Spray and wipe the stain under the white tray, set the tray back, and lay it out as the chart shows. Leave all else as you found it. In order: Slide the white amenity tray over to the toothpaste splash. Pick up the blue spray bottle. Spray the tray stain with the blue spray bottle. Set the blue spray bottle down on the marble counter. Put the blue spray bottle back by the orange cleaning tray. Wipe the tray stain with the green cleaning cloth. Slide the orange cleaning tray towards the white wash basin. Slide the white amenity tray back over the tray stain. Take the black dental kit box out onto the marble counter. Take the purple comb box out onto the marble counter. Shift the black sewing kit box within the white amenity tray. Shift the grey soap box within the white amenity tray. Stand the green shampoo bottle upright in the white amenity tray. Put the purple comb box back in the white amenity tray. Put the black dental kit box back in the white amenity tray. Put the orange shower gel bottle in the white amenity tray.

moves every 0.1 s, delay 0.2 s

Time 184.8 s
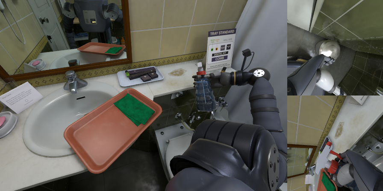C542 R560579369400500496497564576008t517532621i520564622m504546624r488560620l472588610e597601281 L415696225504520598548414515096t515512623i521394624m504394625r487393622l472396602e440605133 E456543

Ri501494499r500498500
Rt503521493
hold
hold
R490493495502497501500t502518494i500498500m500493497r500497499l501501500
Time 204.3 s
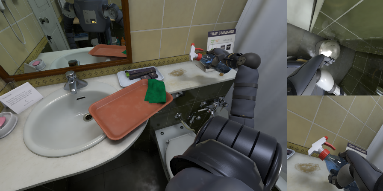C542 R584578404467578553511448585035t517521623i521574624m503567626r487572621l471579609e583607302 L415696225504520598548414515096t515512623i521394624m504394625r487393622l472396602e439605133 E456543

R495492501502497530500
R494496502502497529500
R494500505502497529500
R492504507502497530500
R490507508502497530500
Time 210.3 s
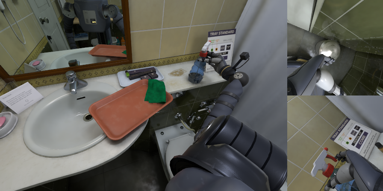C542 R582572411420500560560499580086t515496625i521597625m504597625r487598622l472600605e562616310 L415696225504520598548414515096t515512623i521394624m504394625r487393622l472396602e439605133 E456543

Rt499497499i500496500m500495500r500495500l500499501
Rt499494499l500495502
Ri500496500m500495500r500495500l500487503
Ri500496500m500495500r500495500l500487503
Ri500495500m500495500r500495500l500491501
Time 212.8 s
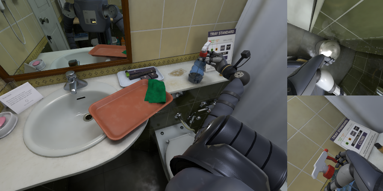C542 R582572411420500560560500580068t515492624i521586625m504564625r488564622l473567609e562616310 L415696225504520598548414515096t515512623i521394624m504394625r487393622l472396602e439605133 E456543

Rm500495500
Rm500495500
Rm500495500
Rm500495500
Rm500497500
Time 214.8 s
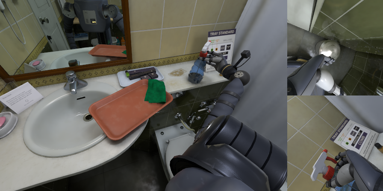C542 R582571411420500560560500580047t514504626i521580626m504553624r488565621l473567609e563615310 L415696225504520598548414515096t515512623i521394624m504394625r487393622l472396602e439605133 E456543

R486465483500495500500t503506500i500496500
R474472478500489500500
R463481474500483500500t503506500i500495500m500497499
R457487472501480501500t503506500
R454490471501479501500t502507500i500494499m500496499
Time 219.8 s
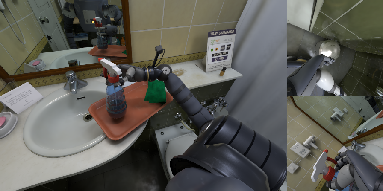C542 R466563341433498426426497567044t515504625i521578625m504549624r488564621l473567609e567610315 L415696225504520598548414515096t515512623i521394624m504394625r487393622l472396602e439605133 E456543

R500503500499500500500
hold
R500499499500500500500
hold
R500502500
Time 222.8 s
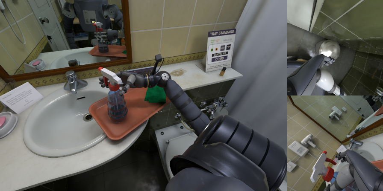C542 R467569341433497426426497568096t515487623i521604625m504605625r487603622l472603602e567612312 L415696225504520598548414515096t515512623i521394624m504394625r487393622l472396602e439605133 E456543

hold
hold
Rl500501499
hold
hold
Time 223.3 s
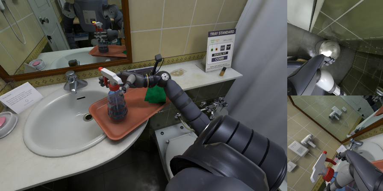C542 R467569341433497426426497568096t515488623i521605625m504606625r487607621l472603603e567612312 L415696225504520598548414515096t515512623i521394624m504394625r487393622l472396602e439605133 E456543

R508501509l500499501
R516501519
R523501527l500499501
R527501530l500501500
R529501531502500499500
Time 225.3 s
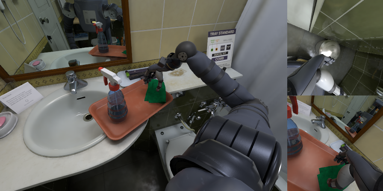C542 R509590368491600496433497574064t515508624i521587625m504587625r487588621l473590609e593580319 L415696225504520598548414515096t515512623i521394624m504394625r487393622l472396602e439605133 E456543

hold
hold
hold
R501512500t500504500i500498500m500499500r500497500l500497500
R502523500t501517499i500491500m500495500l500497500
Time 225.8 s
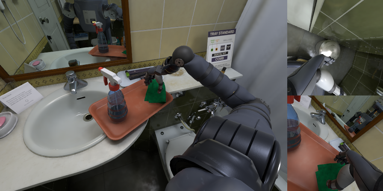C542 R510592368496600500434497575066t515506624i521587625m504587625r487588621l473590609e593580319 L415696225504520598548414515096t515512623i521394624m504394625r487393622l472396602e439605133 E456543

R502526500t500506500i500497500m500498500r500497500l500498500e503511488
R502523500501499499500t501519497i500489499m500493499l499502499
R501520500t499492500i500503500m500501500
R500516500500500500500m500501500
R500510500
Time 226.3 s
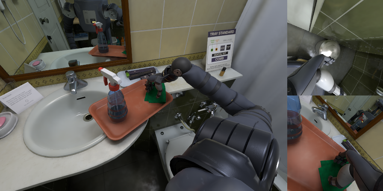C542 R510604368496600501433497574043t516522623i521578625m504582625r487585621l473583611e594586313 L415696225504520598548414515096t515512623i521394624m504394625r487393622l472396602e439605133 E456543

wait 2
Rt501497500
Rm500501501
R500503499
Rm500502501
R500504500t501498501
hold
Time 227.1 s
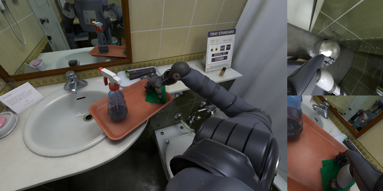C542 R510607368496600501433497575059t515510624i521584625m504583625r487585621l473584611e594587312 L415696225504520598548414515096t515512623i521394624m504394625r487393622l472396602e439605133 E456543

Rt501498501
Rt500503500i500496500m500497501r500496500
R501505499i500495500m500495501r500495500l499502498
Rm500495500r500495500
Rt500504500i500495500m500495500r500495500
R500505500t500504500i500495500m500495500r500495500l500497499
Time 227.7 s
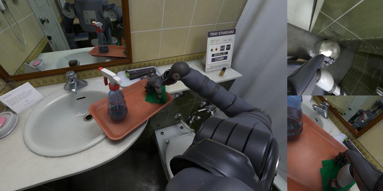C542 R510607368496600501433497575055t515510625i521580625m504581625r488581621l473585610e594587312 L415696225504520598548414515096t515512623i521394624m504394625r487393622l472396602e439605133 E456543

Ri500495500m500495500r500495500l500494500
Rt501505500i500495500m500495500r500495500l500493500
Ri500495500m500495500r500495500l500494500
Rt501505500i500495500r500495500l500494500
Rt501505500i500495500m500496501r500495500l500494500
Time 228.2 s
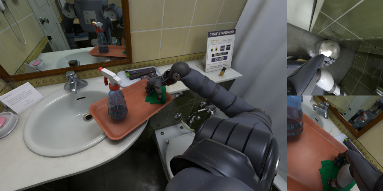C542 R510607368496600501433497575047t514512625i521573625m504574625r488574622l472579609e594587313 L415696225504520598548414515096t515512623i521394624m504394625r487393622l472396602e439605133 E456543

Rt501506500i500495500m500496501r500495500l500494500
Rt500506500i500495500m500496501r500495500l500494500
Rt500506500i500494500m500495500r500495500l500495500
Rt500507500i500494500m500495500r500495500l500495500
Rt501507500i500494500r500495500l500495500
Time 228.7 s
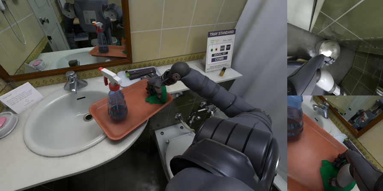C542 R510607368496600501433497574037t515515625i521566626m504568625r488566622l472570609e594587313 L415696225504520598548414515096t515512623i521394624m504394625r487393622l472396602e439605133 E456543

Rt501508500i500494500m500496501r500495500l500495500
Rt501508500i500494500m500496501r500495500l500495500
Rt500508500i500494500m500496501r500495500l500495500
Rt500509499i500493499m500496500r500495500l500495500
Rt500509499i500493499m500496500r500495500l500495500
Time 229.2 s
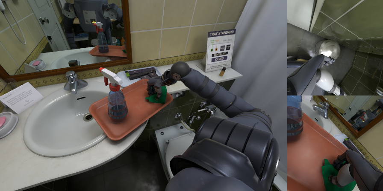C542 R510607368496600501433497575022t515522625i521557626m504561625r488559622l472562609e594587313 L415696225504520598548414515096t515512623i521394624m504394625r487393622l472396602e439605133 E456543

Rt501509499i500494499m500496500r500495500l501495500
Ri500495500m500497501r500495500l501495500
R500505501t501504500i500495499m500497501r500495500l500495500
Rt501501500m500496501r500495500l500495500
Rm500496501l500495500
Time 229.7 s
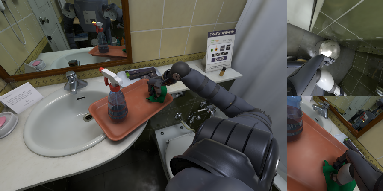C542 R510607368496600501433497575008t514529625i521551626m504554625r487551622l473554609e594587313 L415696225504520598548414515096t515512623i521394624m504394625r487393622l472396602e439605133 E456543

Rm500496500
Rt500506499i500499500m499500500
Rt502522494i499491496m500497498
Rt504537485i498482492m501493496
Rt507547476i497476487m501490494
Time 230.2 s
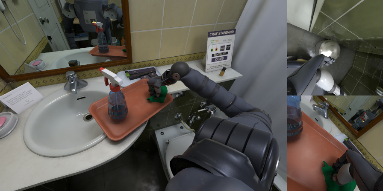C542 R510607368496600501433497574006t515528625i521549625m504549625r487547622l472549609e594587313 L415696225504520598548414515096t515512623i521394624m504394625r487393622l472396602e439605133 E456543

hold
Rm501489494
Rt507545476i497475486
Rt507545476m503489495
R500505500m501488494
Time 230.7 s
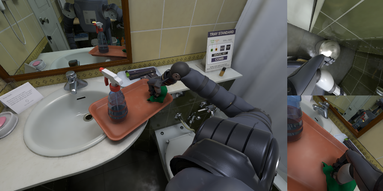C542 R510607368496600501433497575002t514532624i521549625m503549624r487547622l472549609e594587313 L415696225504520598548414515096t515512623i521394624m504394625r487393622l472396602e439605133 E456543

hold
Rt507545476m503488494
hold
hold
hold
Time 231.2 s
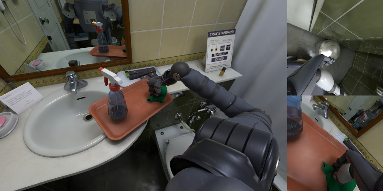C542 R510607368496600501433497575001t515533624i521549625m504549625r487547622l472549609e594587313 L415696225504520598548414515096t515512623i521394624m504394625r487393622l472396602e439605133 E456543

hold
R500504500
R500493500
R500479500
R500464501t507545475m502487493
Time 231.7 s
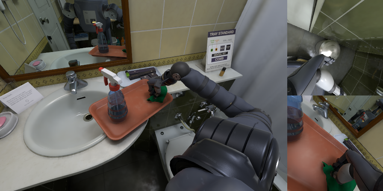C542 R510606368496600500433497575001t515533624i521549625m503549625r487547622l472549609e594586313 L415696225504520598548414515096t515512623i521394624m504394625r487393622l472396602e439605133 E456543

R501455500
R503453501501501500500
R507454504502503501500
R519461512504506502500
R531470519507510503500
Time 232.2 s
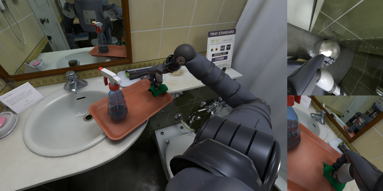C542 R511585369496600502434496575001t515533624i521549625m504549625r487547622l473549609e593577321 L415696225504520598548414515096t515512623i521394624m504394625r487393622l472396602e439605133 E456543

R542483524509514503500
R548494527511516504500
R550500529512517504500e500530477
R550502530512517503500e500525478
R550501530512517503500e498522481
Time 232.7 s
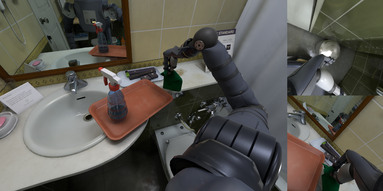C542 R531574381491598519454479586001t514533624i521549625m504549626r487547622l472549609e592589313 L415696225504520598548414515096t515512623i521394624m504394625r487393622l472396602e439605133 E456543

R549502530512517504500e496521483
R548505531512517504500e495519485
R544510533511516503500
R532519534509513502500
R519528534507509502500
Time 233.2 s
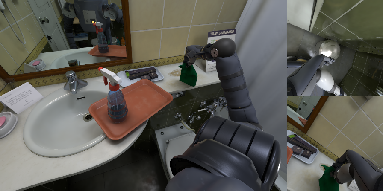C542 R558575398494591542484458589001t514533624i521549625m504550626r487547622l473549609e589599305 L415696225504520598548414515096t515512623i521394624m504394625r487393622l472396602e439605133 E456543

R506535532504505501500
R497539529502502500500
R492539527
R490536526
R491529522
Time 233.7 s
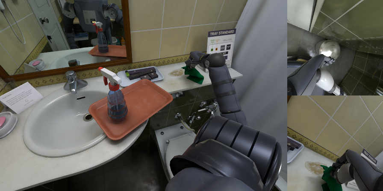C542 R565592415497587549496451587001t513533624i521549625m504550626r487547622l473549609e584605305 L415696225504520598548414515096t515512623i521394624m504394625r487393622l472396602e439605133 E456543

R493521518
R494515515
R494512513
R496507508
hold
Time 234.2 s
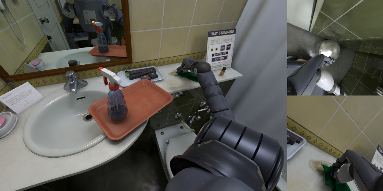C542 R561604425497587549496451587001t513533624i521549625m504550626r487547622l473549609e580606309 L415696225504520598548414515096t515512623i521394624m504394625r487393622l472396602e439605133 E456543

hold
hold
R500502500
R500505500
R501508500
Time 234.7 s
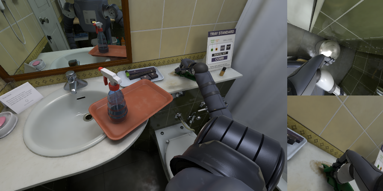C542 R561605427497587549496450587001t513533624i521549625m504550626r487547622l473549609e579606310 L415696225504520598548414515096t515512623i521394624m504394625r487393622l472396602e439605133 E456543

R507509501
R515510505
R523510516
R524509527
R506509531499501500500
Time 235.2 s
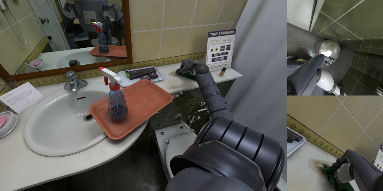C542 R565606429497586550495449586001t513534624i521549625m504550626r487547622l473549609e581604311 L416696225504520598548414515096t515512623i521394624m504394625r487393622l472396602e440605134 E456543

R483509528
R465509515
R457509501
R456508488
R460508480
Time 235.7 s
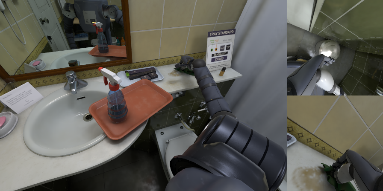C542 R559606440498586550496450586001t513534624i521549625m504550626r487547622l473549609e574602320 L415696225504520598548414515096t515512623i521394624m504394625r487393622l472396602e439605133 E456543

R472508471
R488508465
R513508472
R534508485
R544508500
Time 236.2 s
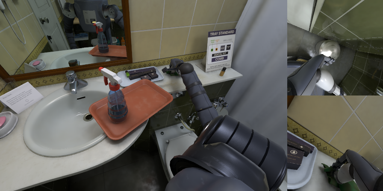C542 R545606426497586551496449586001t513534624i521550625m504551626r487547622l473549609e573610311 L416696225504520598548414515096t515512623i521394624m504394625r487393622l472396602e440605133 E456543

R546509511
R542508522
R534508529
R513509533
R490508532
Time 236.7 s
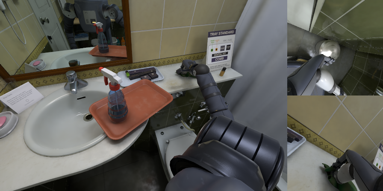C542 R567606430497586550496450586001t513534624i521550625m504550626r487547622l473549609e582602312 L416696225504519598548414515096t515512623i521394624m504394625r487393622l472396602e439605134 E456543

R471508520
R460508506
R456508492
R458508483
R467508473
